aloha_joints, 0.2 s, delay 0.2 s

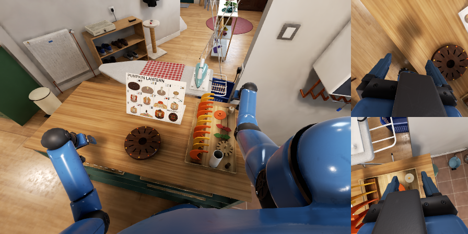R joints 38 42 49 3 -61 -6, 635 -640 999, 42 -26 -87, -54 -84 -1, 62. L joints 12 11 115 0 -104 0, 532 304 1083, 37 8 -92, 21 -98 -1, 94. Torso joints 811. Base. Camera 93 -36 1729, 58 -17 -80, -30 -95 -1
[0.210, 0.191, 2.014, 0.002, -1.822, -0.002, 1.00, 0.655, 0.729, 0.851, 0.052, -1.062, -0.102, 0.66, 0.811, 0.000, 0.000, 0.000]

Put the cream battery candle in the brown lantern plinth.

[0.200, 0.186, 2.028, -0.005, -1.829, 0.004, 1.00, 0.660, 0.733, 0.839, 0.056, -1.053, -0.108, 0.66, 0.811, 0.001, 0.002, 0.002]
